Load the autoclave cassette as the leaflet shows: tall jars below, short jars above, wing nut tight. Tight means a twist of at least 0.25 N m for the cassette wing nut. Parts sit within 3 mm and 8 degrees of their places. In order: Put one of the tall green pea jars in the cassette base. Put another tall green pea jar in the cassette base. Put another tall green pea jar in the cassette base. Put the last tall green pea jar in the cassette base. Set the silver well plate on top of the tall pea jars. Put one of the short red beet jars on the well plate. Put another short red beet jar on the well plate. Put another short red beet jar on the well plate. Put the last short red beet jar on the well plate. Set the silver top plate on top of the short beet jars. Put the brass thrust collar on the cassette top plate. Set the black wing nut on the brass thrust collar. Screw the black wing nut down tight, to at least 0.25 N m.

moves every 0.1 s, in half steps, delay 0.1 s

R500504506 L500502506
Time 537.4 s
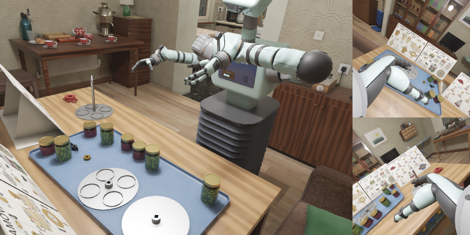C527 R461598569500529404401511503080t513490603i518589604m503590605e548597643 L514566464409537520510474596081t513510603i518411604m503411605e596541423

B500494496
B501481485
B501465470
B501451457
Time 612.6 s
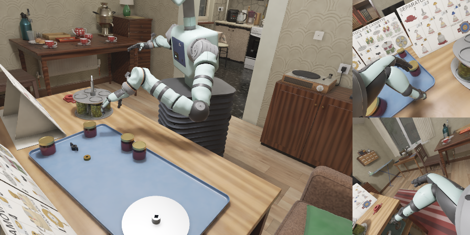C527 R432598683454529416415511551080t513490603i518589604m503590605e545596706 L436625498472592526571502571070t513502604i518419606m504420605e530611479

L558514418490502488500
L558512418490502488500
L556512420490502488500
L554512422490502488500
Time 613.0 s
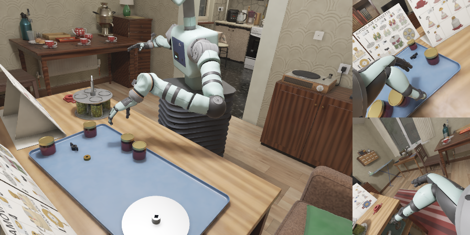C527 R432598683454529416415511551080t513490603i518589604m503590605e545596706 L449627480480596519572501569070t513502604i518419606m504420605e545602474

L550512428490502490500
L542510442492500492500
L532506458494500494500
L516504478
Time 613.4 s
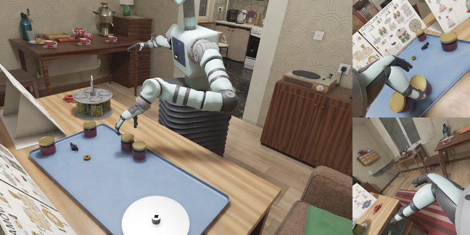C527 R432598683454529416415511551080t513490603i518589604m503590605e545596706 L459629465487598514573500568070t513502604i518419606m504420605e555595472

hold
hold
hold
hold
hold
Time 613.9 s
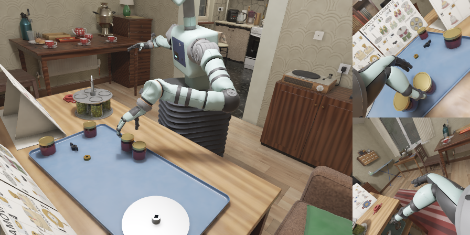C527 R432598683454529416415511551080t513490603i518589604m503590605e545596706 L460630464488598513573500568070t513502604i518419606m504420605e557594472

L502502502
hold
L500502502
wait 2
L500518502
L500538504e498524512
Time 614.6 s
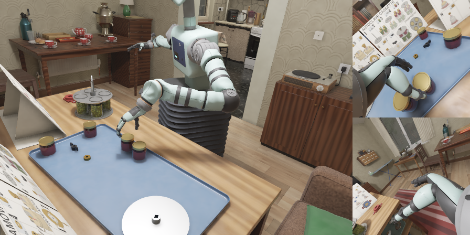C527 R432598683454529416415511551080t513490603i518589604m503590605e545596706 L460630464488598513573500568070t513502604i518419606m504420605e557595473

L500548506e498530514
L498548506e498528514
L498538504
L500526502
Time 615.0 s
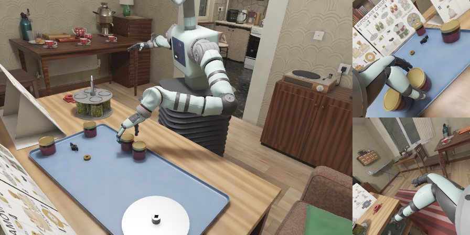C527 R432598683454529416415511551080t513490603i518589604m503590605e545596706 L459639465488598513573500568070t513502604i518419606m504420605e556601475

L502514502
hold
hold
hold
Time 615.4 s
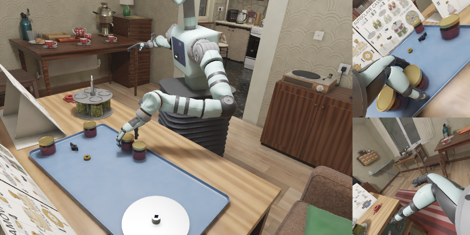C527 R432598683454529416415511551080t513490603i518589604m503590605e545596706 L459642465488598513573500568070t513502604i518419606m504420605e556603476

Lt500493500i500504500m500506500
Lt500488500i500510500m500511500
Lt500487500i500511500m500512500
Lt500488500i500510500m500512500
Lt499500500i500503500
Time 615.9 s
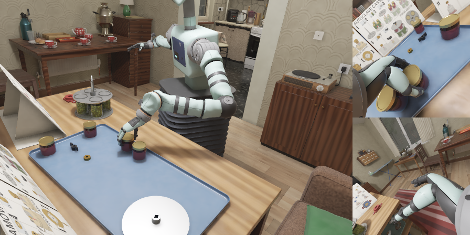C527 R432598683454529416415511551080t513490603i518589604m503590605e545596706 L459642465488598513573500568051t513492604i518428606m504429605e556603476

Lt500492500m500501500
Lt501483498i499507499m500502499
Lt502476497i499510499m500503499
L500496500t501479497i499511499m500506499
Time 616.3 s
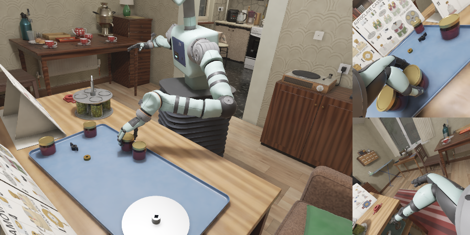C527 R432598683454529416415511551080t513490603i518589604m503590605e545596706 L459642465488598513573500568049t513491604i518429605m503430605e556603476

L500488500t501479496i500514498m500510498
L500472500
L502452502
L500432504m501509499
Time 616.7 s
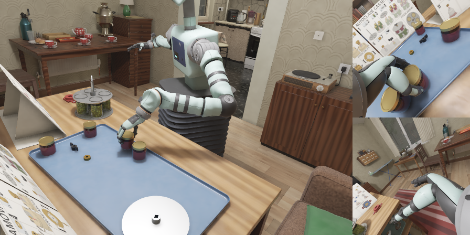C527 R432598683454529416415511551080t513490603i518589604m503590605e545596706 L459638465488598513573500568048t513490604i518429605m503430605e556601475

L498422508500502500500
L494424522500506500500
L486438542500510500500
L478458562500514500500
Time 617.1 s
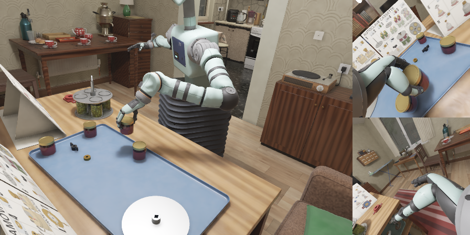C527 R432598683454529416415511551080t513490603i518589604m503590605e545596706 L458622468488598513575500566048t513491604i518430605m504430605e555592471

L472476582500518500500e456494490
L468486594500520500500e446506494
L466492598500522500500e438510496
L466494600502522500500e430514500
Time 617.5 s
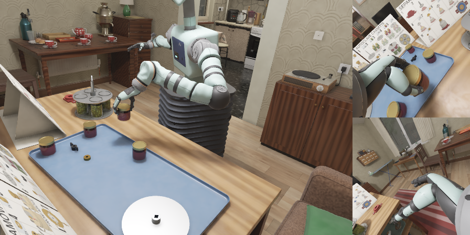C527 R432598683454529416415511551080t513490603i518589604m503590605e545596706 L451617486491599514583500555048t513491604i518430605m504430606e546590469

L466494598502522500500e424518506
L466494598500522500500
L466494600500524500500
L466494598502524500500
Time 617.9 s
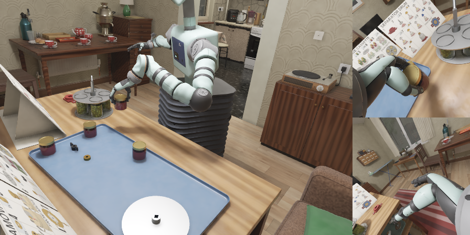C527 R432598683454529416415511551080t513490603i518589604m503590605e545596706 L443615511494599515592500539048t513491604i518430605m504430606e525596471

L466494598502522502500
L466494600502522502500e412516538
L466494600502522500500e412514544
L466494598500522500500e416508548
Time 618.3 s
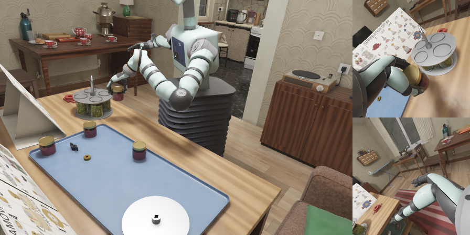C527 R432598683454529416415511551080t513490603i518589604m503590605e545596706 L436614530496599516597500525048t513491604i518430605m504430606e510599476

L466494598500522500500e420504550
L468494598502522502500
L468494598502522502500t502478497i498513499
L464494590502522500500
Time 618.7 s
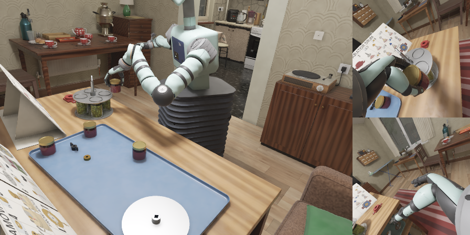C527 R432598683454529416415511551080t513490603i518589604m503590605e545596706 L428613552499599517600500508048t513491604i518430605m504430606e493600488

L458494576502522500500
L446496552502522502500
L434496524502522502500
L422498496502522502500
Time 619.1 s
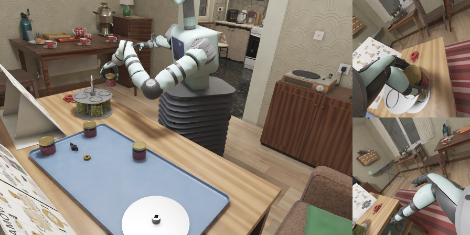C527 R432598683454529416415511551080t513490603i518589604m503590605e545596706 L417612567503599516600499491048t513490605i517429605m503430606e480599500

L412500472502522502500
L416504464502520502500e478486522
L428508466502516502500
L448512472500510504500
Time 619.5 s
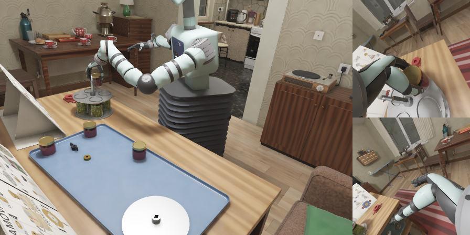C527 R432598683454529416415511551080t513490603i518589604m503590605e545596706 L399612562506598516597498475048t513490605i517429605m503430606e475595506

L470512482500506504500
L486510488
hold
L502502496
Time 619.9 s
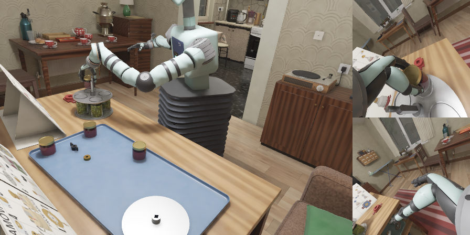C527 R432598683454529416415511551080t513490603i518589604m503590605e545596706 L392614560506599516596499471048t513490605i517429605m503430606e472594509

hold
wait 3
L502500496t500478496i500514499m501509498
hold
L504498498
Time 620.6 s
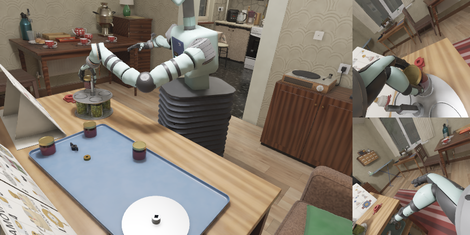C527 R432598683454529416415511551080t513490603i518589604m503590605e545596706 L392615559505599516596500471048t513490605i517429605m503430606e473595509

hold
hold
L504506498498500500500
L504510500496500502500
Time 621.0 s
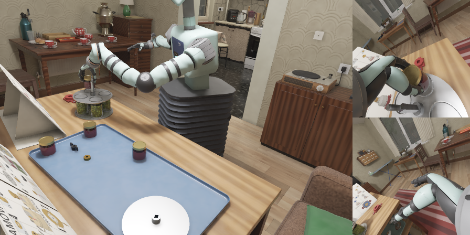C527 R432598683454529416415511551080t513490603i518589604m503590605e545596706 L393614559505599516596500471048t512490605i518429605m504430605e473595508

L504514500
L504516500498500502500
L504516498
L502512498
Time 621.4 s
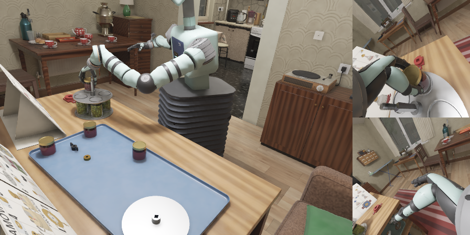C527 R432598683454529416415511551080t513490603i518589604m503590605e545596706 L393617559504599514596500471048t512490605i518429605m504430605e474596509

L502506498
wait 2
L502502500t501489499i499507500m500505499
Lt499500500i500501500m500501500
Lt500501500i500499500m500499500
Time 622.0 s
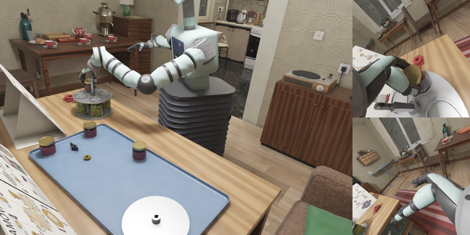C527 R432598683454529416415511551080t513490603i518589604m503590605e545596706 L393619559504599514596500471050t512492605i518429606m504430606e474597509

Lt500501500i500498500m500498500
Lt500501500i500498500m500497500
Lt500502500i500497500m500497500
Lt500509500i500492500m500492500
Lt500510500i500492500m500492500
Lt501507500i500495500
hold
